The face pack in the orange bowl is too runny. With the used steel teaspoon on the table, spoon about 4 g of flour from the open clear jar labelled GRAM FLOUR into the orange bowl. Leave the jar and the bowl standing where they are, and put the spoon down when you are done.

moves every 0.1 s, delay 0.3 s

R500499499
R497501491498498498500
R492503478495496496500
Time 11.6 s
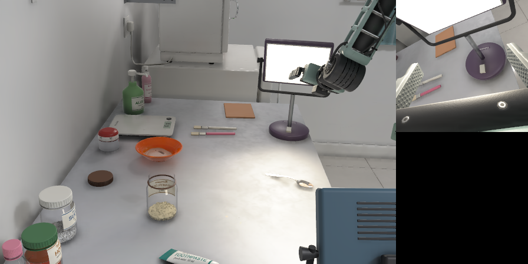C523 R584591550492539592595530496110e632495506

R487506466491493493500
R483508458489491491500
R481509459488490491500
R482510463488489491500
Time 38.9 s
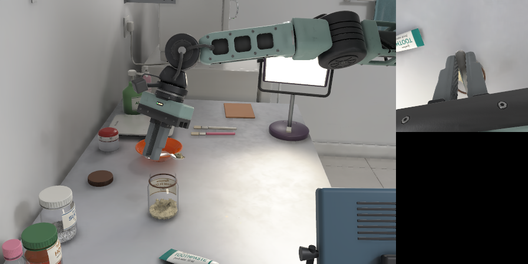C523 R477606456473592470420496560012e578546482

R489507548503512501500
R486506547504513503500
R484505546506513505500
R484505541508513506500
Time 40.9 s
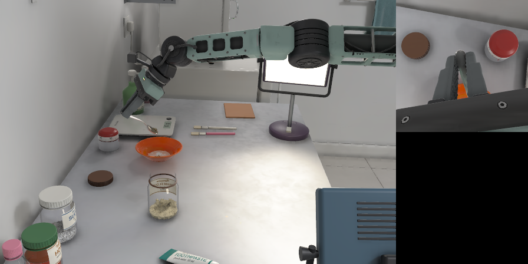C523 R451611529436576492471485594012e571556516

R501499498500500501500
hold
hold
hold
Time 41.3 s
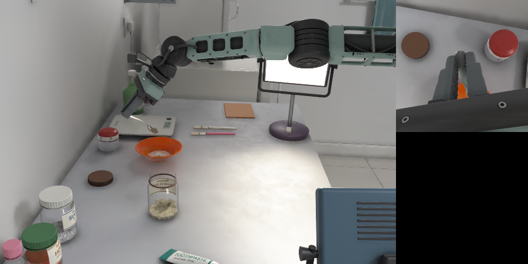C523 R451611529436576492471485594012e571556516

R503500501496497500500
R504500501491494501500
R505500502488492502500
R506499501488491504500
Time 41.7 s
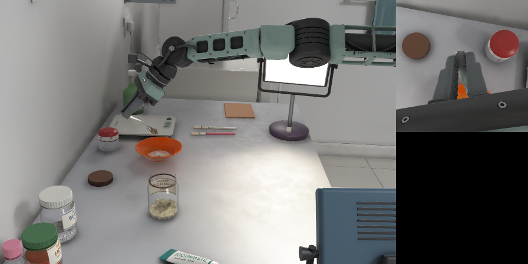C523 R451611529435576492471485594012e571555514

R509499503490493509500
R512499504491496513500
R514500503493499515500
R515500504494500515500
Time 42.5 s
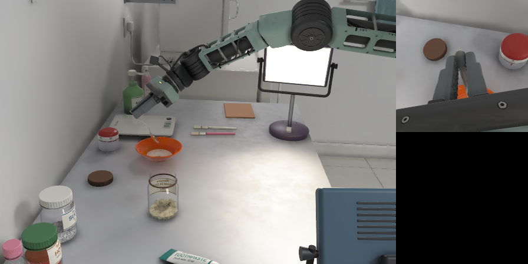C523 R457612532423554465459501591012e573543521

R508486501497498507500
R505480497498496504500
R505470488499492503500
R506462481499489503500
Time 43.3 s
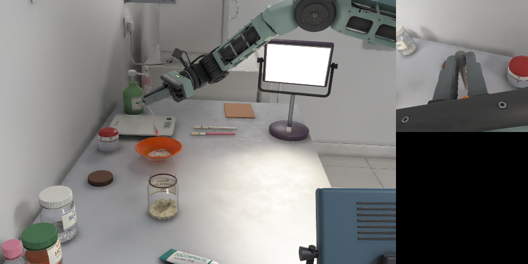C523 R465599530417529452450500587012e575532526

R509490461498490502500
R507495470499493502500
R503497484499496501500
hold
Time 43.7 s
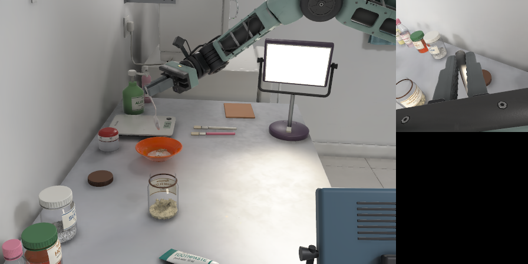C523 R469589514426524437435500576012e577526522

R501499499
hold
hold
R502497487500499501500
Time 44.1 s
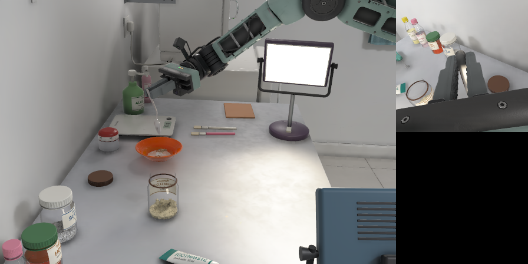C523 R471588506430522432430500572012e577526520

R504496474500498501500
R506495461500497500500
R507495456500497500500
R507496453500496500500
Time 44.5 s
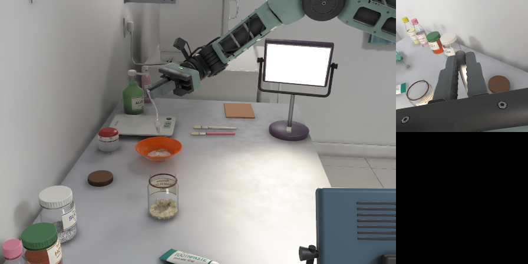C523 R471588504431522431430500571012e577526519

R507496453500496500500
R507497453500495500500
R507499451500495500500
R507503452500494501500
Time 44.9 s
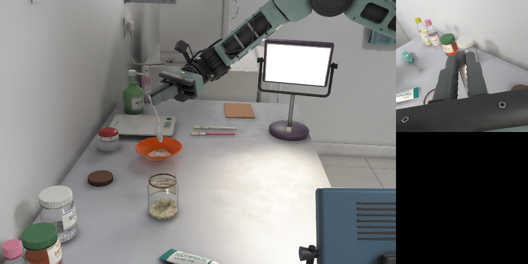C523 R474586487434521428427500568012e579522511

R507507455500494501500
R506514464499495500500
R504521475499496500500
R501531490496498498500
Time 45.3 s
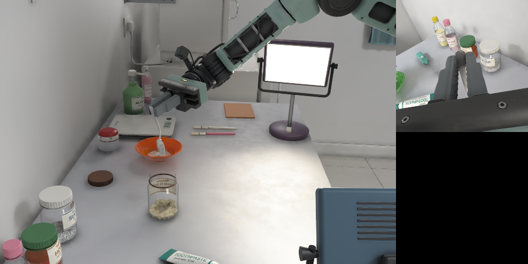C523 R477586468439521424422500562012e580521503

R498538498493499496500
R496540502490500494500
R496537501489501494500
R498532498491501495500
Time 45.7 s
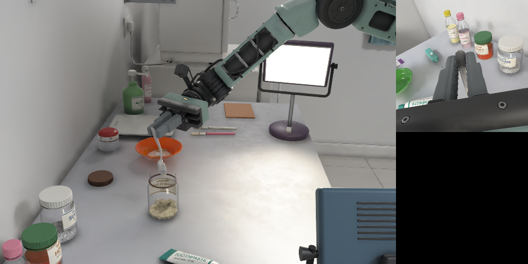C523 R479595457444520420418502558012e577529499

R500523497494501497500
R501515497
R502509498501500500500
R502505498507499498500
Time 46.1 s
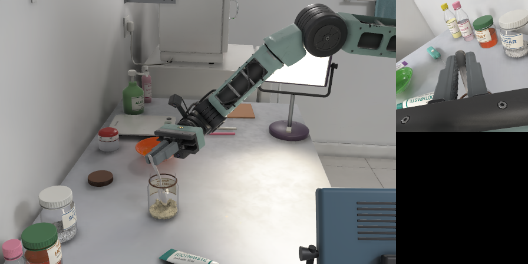C523 R477611457445513418419517557012e573546502

R501504497512498495500
R500502498513499495500
R501503500513501495500
R500503501512506495500
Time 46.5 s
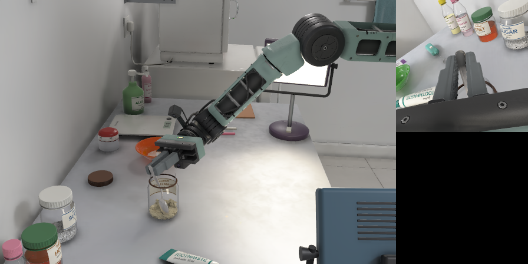C523 R477616456445515418420518557012e573550502

R500502501512511497500
R500501503511515499500
R502501505509515501500
R504501505507512502500
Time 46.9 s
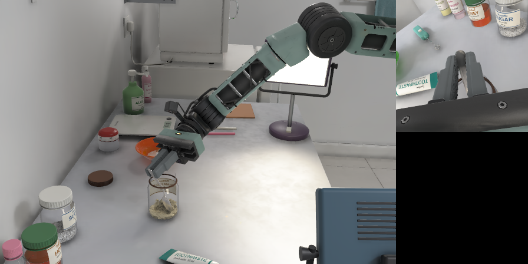C523 R477618456445534423422513561012e574543497

R504500504506508502500
R500499500506504498500
R496499496506501494500
R494496493506500492500
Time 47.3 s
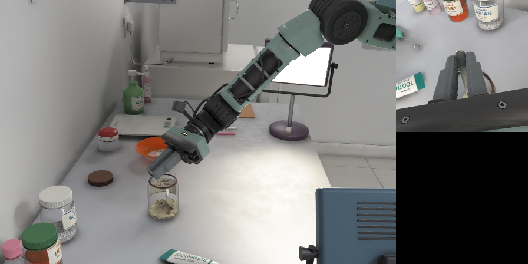C523 R477618458432542441436503576012e578534489

R493494494506500492500
R494494495505500493500
R495495497505500494500
R496496497504500495500
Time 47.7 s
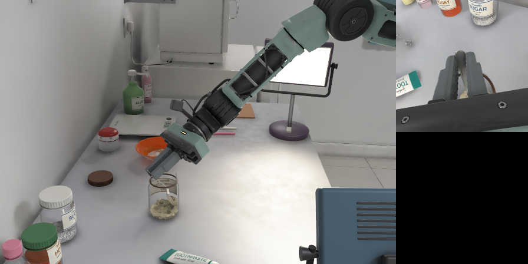C523 R476618457433551447438500579012e580531487

R496497496504500495500
R496498496504500494500
R496497496505500494500
R496497496505500494500
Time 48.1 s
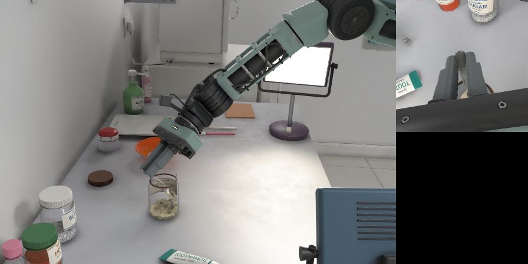C523 R474616455438561451438500579012e580531486

R496498496505500494500
R495499496505500493500
R495500496505500493500
R494499496505500493500
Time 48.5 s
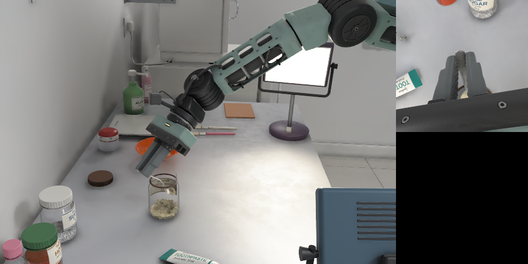C523 R472615453443569455438500578012e580534483

R496499495506501493500
R497500496508503495500
R497499496509505499500
R496497498510506501500
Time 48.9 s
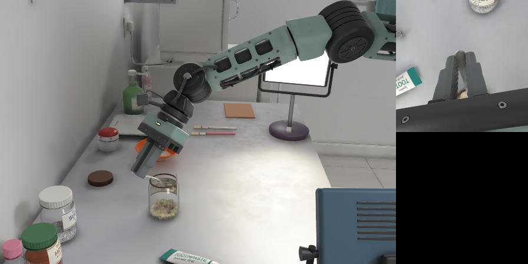C523 R469615452450577461438500578012e579543480

R496495497510506501500
R497490497
R498485498501501501500
R498480499
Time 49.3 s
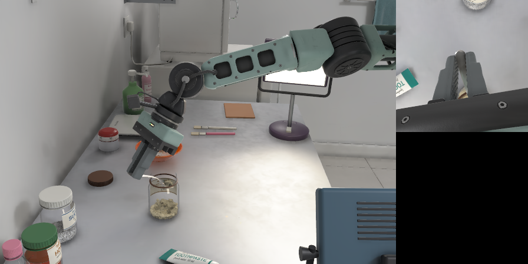C523 R468615451451583474442492581012e579550478

R500480498
R500479500
R501480500
R501486500
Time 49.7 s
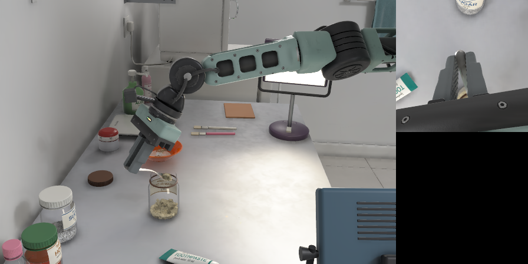C523 R466610449450584479445488583012e579551478

hold
hold
R500499500
hold
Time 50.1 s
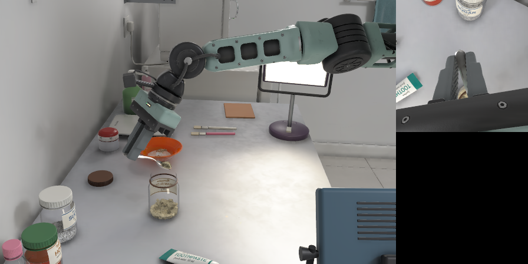C523 R466603449450584479445488583012e579548478

hold
R502499500
R506499503498498497500
R511500508496496493500
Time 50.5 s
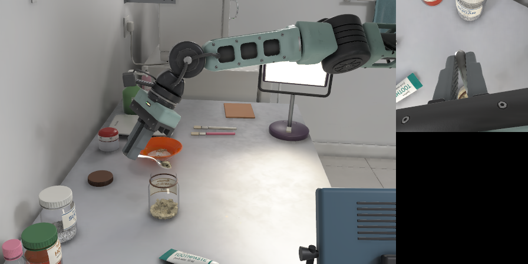C523 R466603449450584479445488583012e579548479

R516503518496496490500
R520505525498497488500
R519509536502500488500
R513511543505503490500
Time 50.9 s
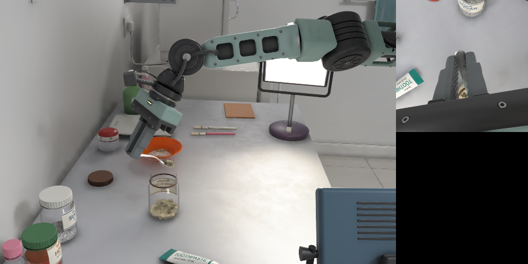C523 R468603451454585476442492581012e579546480

R507512546505504492500
R502511547504505494500
R498509547502505497500
R494507546502505499500
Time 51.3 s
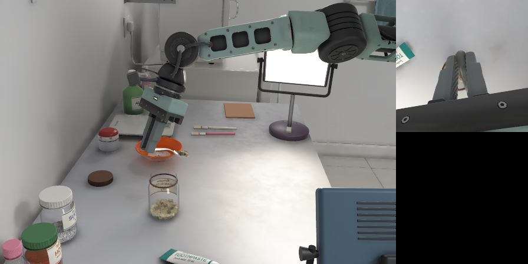C523 R474607465468592477442500581012e578543484

R490507546504506502500
R488508544507508504500
R487507538509508506500
R486506535511508507500
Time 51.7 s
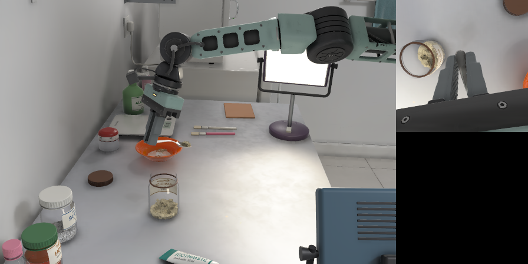C523 R473611484472594483447500585012e574547494

R484502536506507508500
R481499539499506510500
R479497542495504513500
R478496538495503514500
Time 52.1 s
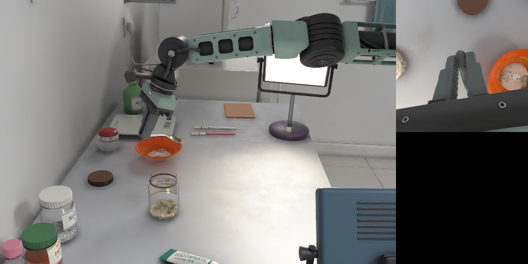C523 R467614501464593497458486589012e573551498

R481496531496503512500
R486497522496502510500
R494497511493498506500
R501498504490494503500
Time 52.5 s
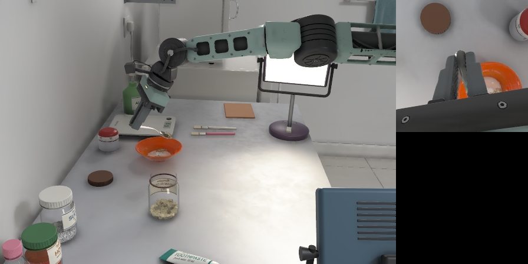C523 R458614517449586496466484593012e572552507

R505498501487492503500
R507498501487492506500e502481517
R510497504489494511500e505466512
R513497504491497516500
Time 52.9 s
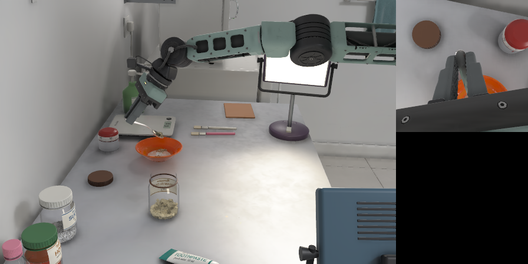C523 R454613524442580487466490593012e571553515

R516498503492499517500
R517498504493500517500
R517496505493500518500
R517494505493500518500
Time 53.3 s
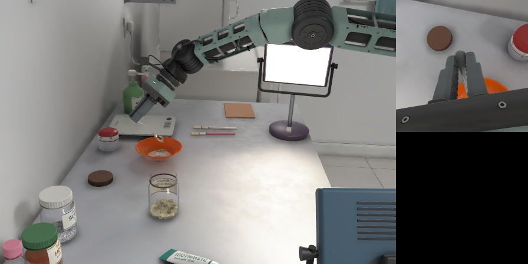C523 R458613525433567469459500591012e573541520

R515493506494500516500
R512491505496499513500
R505489502499499505500
R499487498502500497500
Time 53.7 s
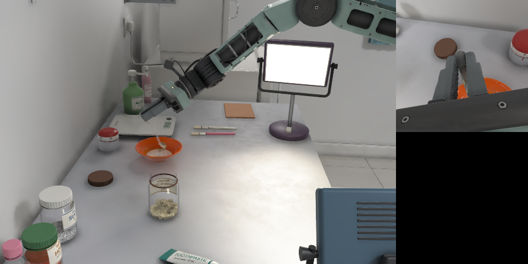C523 R464612527418545463459501591012e576532531

R497487493504500490500
R498489492506500486500
R501493493507500483500
R504497492508500483500
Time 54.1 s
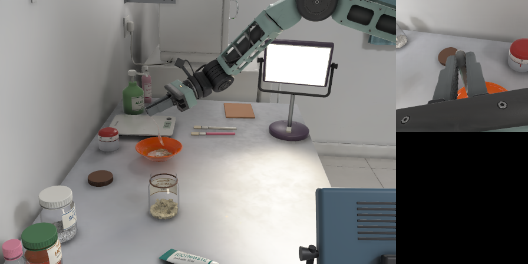C523 R467608529415537462459500591012e578529533

R507502493507500484500
R510505492507500484500
R513508493507500483500
R515510492507501483500
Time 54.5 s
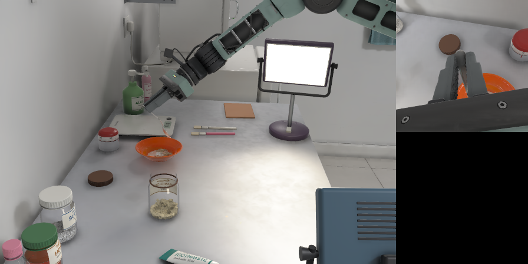C523 R467605526426558466459500591012e579524526

R516512493507501483500
R518514493507500483500
R520516495507500483500
R520516495507500484500
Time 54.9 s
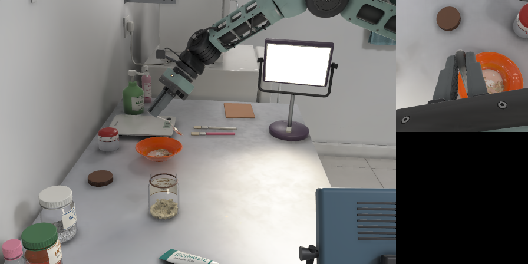C523 R472609523441576473459500591012e578524515

R518514495506500486500
R514510496505500490500
R508505498503500494500
R503501499501500498500
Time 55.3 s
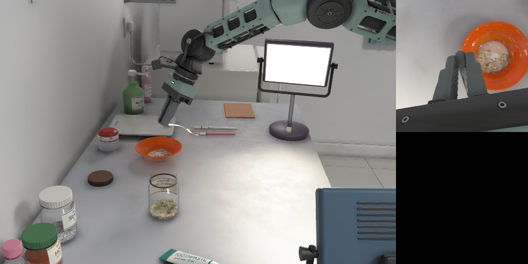C523 R479615521461590482459500591012e576529506

R501499500
hold
hold
hold
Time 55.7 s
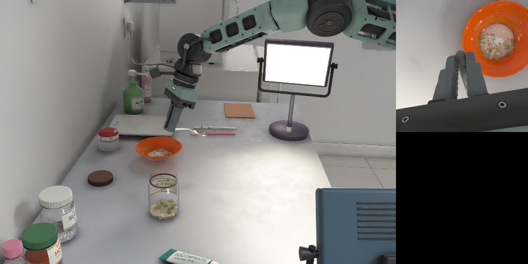C523 R483618520471595487459500591012e576532503

R508502493502500496500
R516506486503500492500
R523514479505500488500
R527523477506500485500
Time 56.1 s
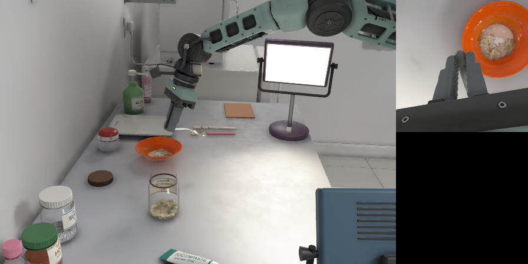C523 R483618520470595487459500591012e576532503

R526532478507500485500
R522538482506500486500
R516538488504500490500
R510534493503500493500
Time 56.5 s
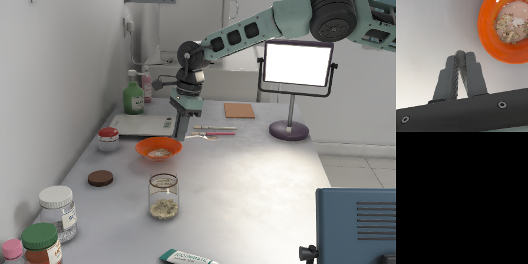C523 R491624513485599493459500591012e576535495

R505526497
R502521499
R501514499
R501510499
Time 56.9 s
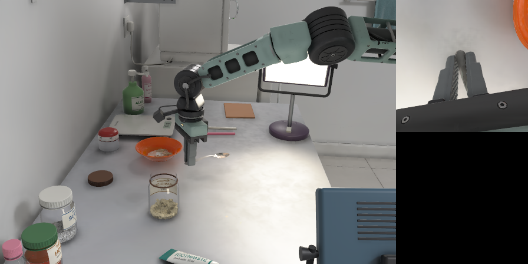C523 R498639508500600500459500591012e575548492

hold
R501501500
hold
hold
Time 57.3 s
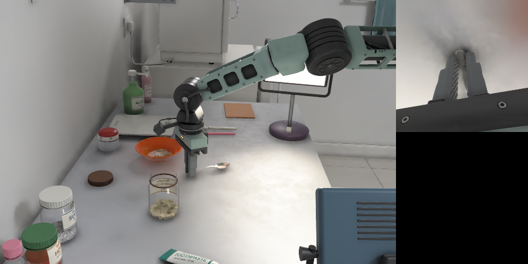C523 R499646508501600501459500591012e574553492

hold
R500499500
hold
R500499501
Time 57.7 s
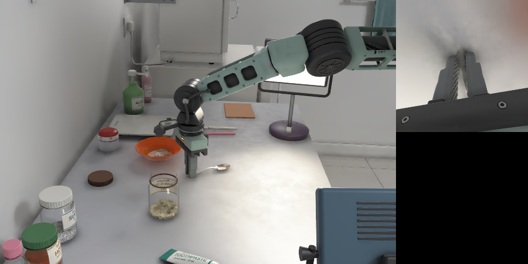C523 R499647508501600501459500591012e574553492

hold
hold
hold
R501499499500500500532
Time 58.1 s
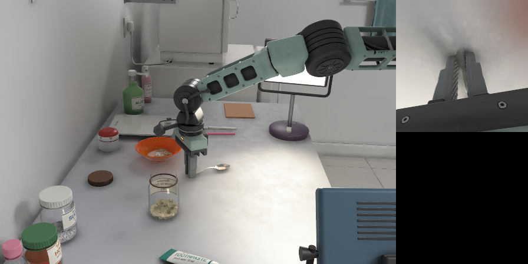C523 R498647508501600501459500591012e574553492

hold
hold
hold
hold
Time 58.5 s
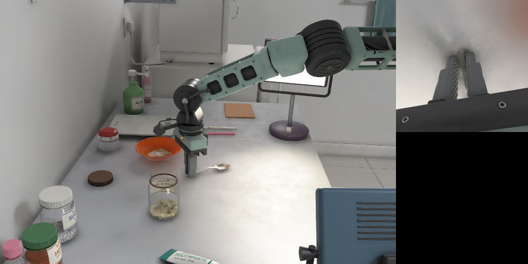C523 R498647508501600501459500591012e574553492

hold
R501498500
R501490500
R502480500500500501540
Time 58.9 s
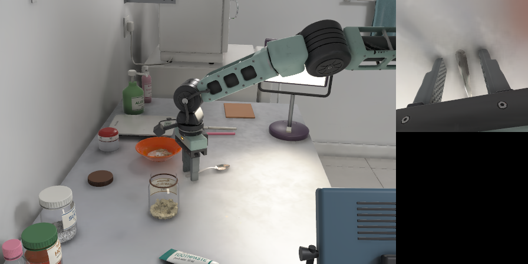C523 R498647508501600501459500591044e574553492

R505466499500500506540
R509456500500500512536
R515453499500500516500e524428480
R519458500500500517500
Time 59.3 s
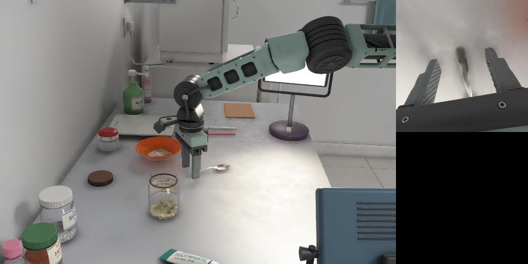C523 R499643508501600501459500591074e575550491

R520466500500500515500
R519475501500500511500
R512486500
R505495500
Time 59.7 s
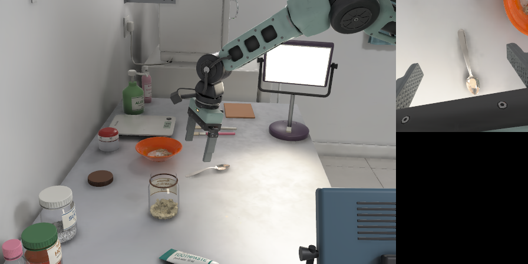C523 R504626508480598499460492591110e584523484

hold
hold
hold
hold
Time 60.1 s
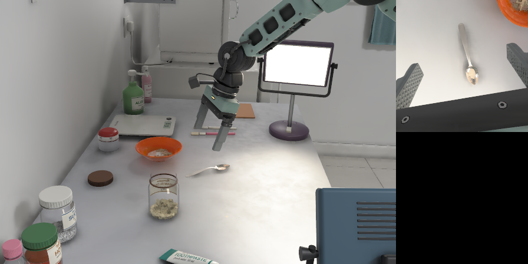C523 R509619508470596499461489591110e590512484

hold
hold
hold
hold
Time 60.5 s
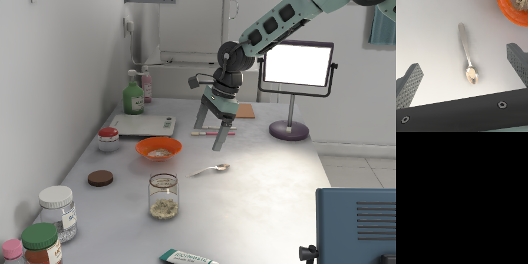C523 R509619509471596499461489591110e589512484

hold
hold
hold
hold
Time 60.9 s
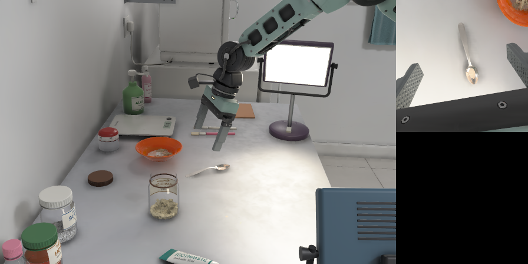C523 R509619509471596499461489591110e589512484

hold
hold
hold
hold
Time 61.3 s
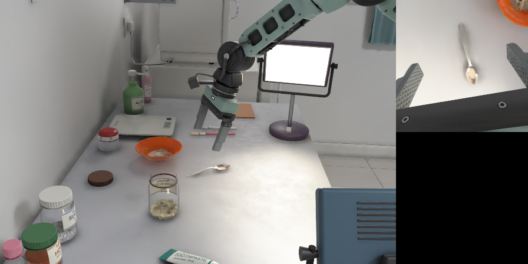C523 R508619509471596499461489591110e589512484

hold
hold
hold
hold
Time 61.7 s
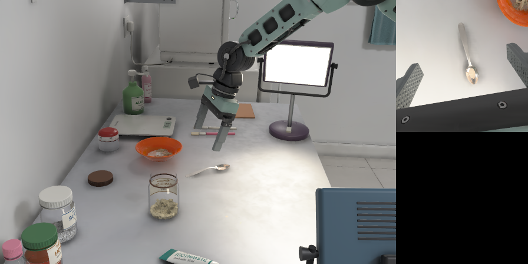C523 R508619509471596499461489591110e589512484

done
